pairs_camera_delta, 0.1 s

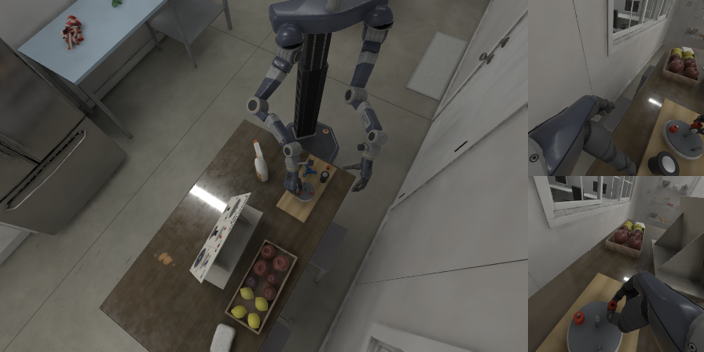R 180 83 1430, 42 55 72, -49 81 -33, 5, tips 15 32 124, 16 59 126, 6 45 63, -10 42 56, -22 42 51. L 421 14 1374, -56 40 73, -31 -91 26, 96, tips 15 12 123, 21 -106 124, 4 -106 125, -13 -107 122, -28 -104 102. Base. Camera 1425, -6 -39 -92

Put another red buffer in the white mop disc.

R: position x=+0 y=+2 z=+6 grip=-5 thumb thumb_x=+1 thumb_y=+12 thumb_z=-3 index index_x=+2 index_y=-12 index_z=-4 middle middle_x=+0 middle_y=+0 middle_z=+1 ring ring_x=+0 ring_y=+0 ring_z=+0 little little_x=+0 little_y=+0 little_z=+1 | L: position x=+0 y=+0 z=+0 thumb thumb_x=+0 thumb_y=+0 thumb_z=+0 index index_x=+0 index_y=+0 index_z=+0 middle middle_x=+0 middle_y=+0 middle_z=+0 ring ring_x=+0 ring_y=+0 ring_z=+0 | base forward=+0 left=+0 turn_left=+0.0
